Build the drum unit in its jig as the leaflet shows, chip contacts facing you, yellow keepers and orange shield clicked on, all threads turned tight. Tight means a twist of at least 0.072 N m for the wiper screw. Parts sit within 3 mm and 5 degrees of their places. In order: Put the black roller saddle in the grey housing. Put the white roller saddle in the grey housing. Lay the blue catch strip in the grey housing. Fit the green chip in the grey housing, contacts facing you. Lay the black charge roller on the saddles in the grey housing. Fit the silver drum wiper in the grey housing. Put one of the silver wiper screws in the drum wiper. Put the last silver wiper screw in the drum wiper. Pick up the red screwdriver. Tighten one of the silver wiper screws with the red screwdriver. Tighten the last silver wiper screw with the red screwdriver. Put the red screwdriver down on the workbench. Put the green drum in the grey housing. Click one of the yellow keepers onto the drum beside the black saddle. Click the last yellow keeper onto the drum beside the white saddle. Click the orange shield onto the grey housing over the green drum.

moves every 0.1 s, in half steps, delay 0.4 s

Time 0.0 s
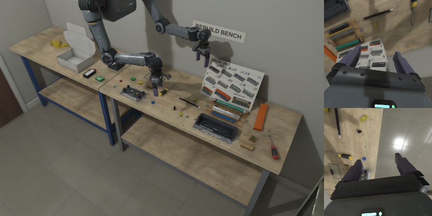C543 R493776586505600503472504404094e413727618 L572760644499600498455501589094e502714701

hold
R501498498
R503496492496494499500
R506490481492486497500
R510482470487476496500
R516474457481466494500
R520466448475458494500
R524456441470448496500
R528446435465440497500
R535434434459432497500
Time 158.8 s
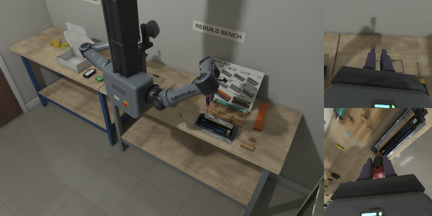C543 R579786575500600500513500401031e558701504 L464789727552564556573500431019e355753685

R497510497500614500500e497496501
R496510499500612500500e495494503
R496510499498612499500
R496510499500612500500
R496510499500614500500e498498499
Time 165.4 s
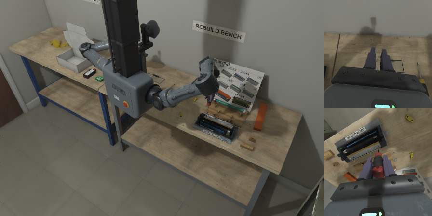C543 R578786575500600500439500579031e558701504 L464789727553564556573500431019e354752685

R498500499
R498490499500494500500
R499488497500454500500
R503492499500410500500
R503498499500392500500
R503500499500390500500
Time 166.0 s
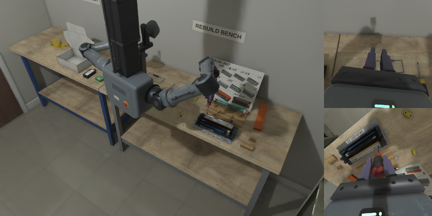C543 R578785575500600500439500579031e557701504 L464789727552564556573500431019e354753685

R502500501500390500500
R504500501500390500500
R504500501500388500500
R502500501500388500500
R501498503502390501500e498502499
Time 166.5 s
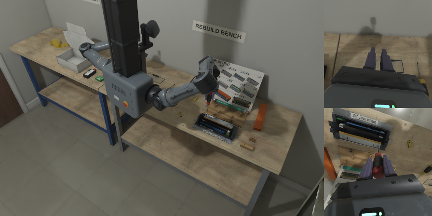C543 R578784574500600500400500505031e555698504 L464789727552564556573500431019e355753685

R502500501502390501500e505508497
R502500501501390498500
R501500503501388498500e496494505
R499500504500388500500e506506500
R499500502500390500500
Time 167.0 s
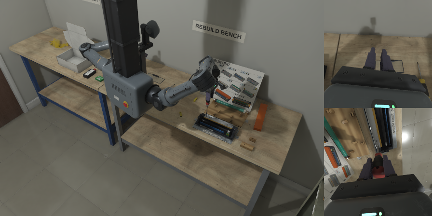C543 R579784575499600500458500409031e553696505 L464789727552564556573500431019e355753685

R499498502500390500500e497494503
R497498501500388500500e506506500
R497500501500388500500
R499500502500388500500
R497500501500390500500e499498502
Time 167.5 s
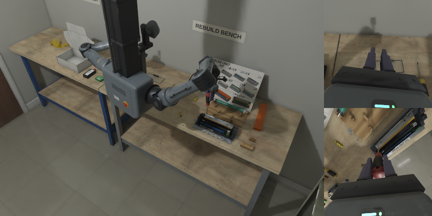C543 R579784575500600500559500419031e553695506 L464789727553564556573500431019e355753685

R497500501500390500500e510510495
R498502499499388502500
R499504497499396502500
R498510499500438500500
R498514499500488500500
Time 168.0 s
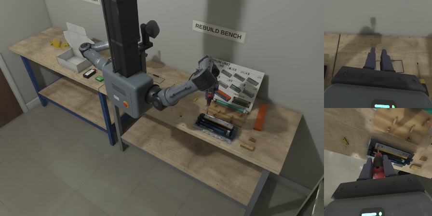C543 R578784576500600500599500513031e554696506 L464789727552564556573500431019e355753685

R500510500500544500500
R502508501500590500500
R502510501500608500500
R503510499500612500500
R501510498500614500500
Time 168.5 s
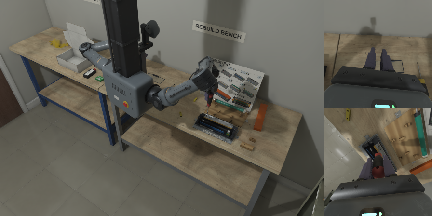C543 R578786576500600500589500546031e553695507 L464789727553564556573500431019e354752685

R501510498500614500500
R501510498500614500500
R501510496500614500500
R499510496500614500500
R499510497500614500500e503508497
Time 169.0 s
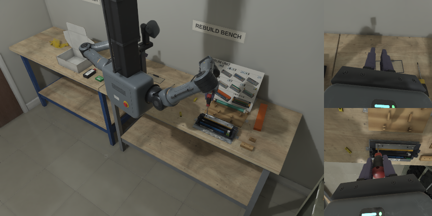C543 R579786576500600500584500446031e556698506 L464789727552564556573500431019e354752685

R499510497500612500500e493494502
R499510497500612500500
R497510497498614499500
R497510497500614500500e508510496
R497510497500614500500e496496499
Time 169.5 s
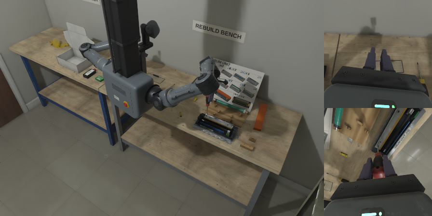C543 R579786575499600500493500400031e557700505 L464789727553564556573500431019e355753685

R497510497500614500500e498500499
R496510499498612499500
R496510499498612499500
R496510499500614500500e497496501
R496510499500614500500e496496499
